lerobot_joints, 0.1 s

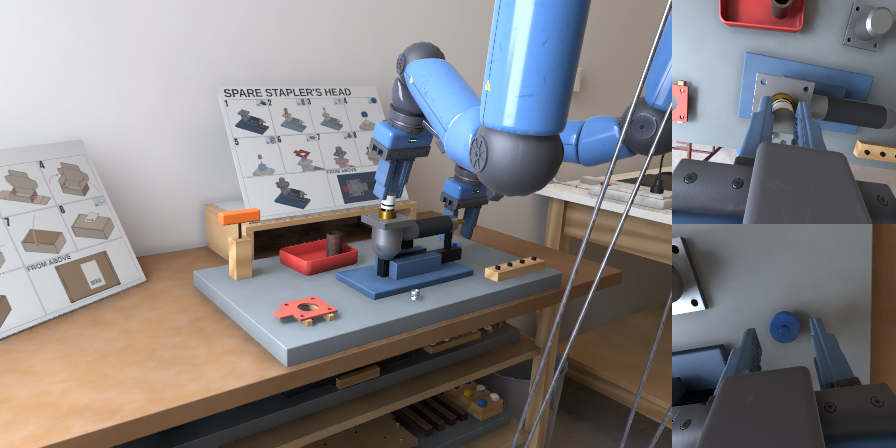R joints -8 8 81 -2 -77 10, 523 -161 71, 20 -1 -98, -2 -100 0, 50. L joints -22 -1 114 -6 -96 19, 463 86 204, 32 -1 -95, -3 -100 1, 23. Torso joints 845. Base. Camera -310 746 419, 79 -56 -27, -57 -82 2
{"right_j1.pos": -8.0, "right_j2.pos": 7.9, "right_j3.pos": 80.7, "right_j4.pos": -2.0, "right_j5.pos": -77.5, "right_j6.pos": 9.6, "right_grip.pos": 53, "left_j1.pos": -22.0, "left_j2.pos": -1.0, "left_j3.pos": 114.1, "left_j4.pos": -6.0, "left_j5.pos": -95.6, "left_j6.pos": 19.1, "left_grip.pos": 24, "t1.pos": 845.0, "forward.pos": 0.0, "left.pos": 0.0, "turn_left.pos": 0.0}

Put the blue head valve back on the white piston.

{"right_j1.pos": -8.0, "right_j2.pos": 7.9, "right_j3.pos": 80.7, "right_j4.pos": -2.0, "right_j5.pos": -77.5, "right_j6.pos": 9.6, "right_grip.pos": 53, "left_j1.pos": -22.0, "left_j2.pos": -1.1, "left_j3.pos": 113.7, "left_j4.pos": -6.0, "left_j5.pos": -95.0, "left_j6.pos": 19.2, "left_grip.pos": 0, "t1.pos": 845.0, "forward.pos": 0.0, "left.pos": -0.1, "turn_left.pos": 0.0}
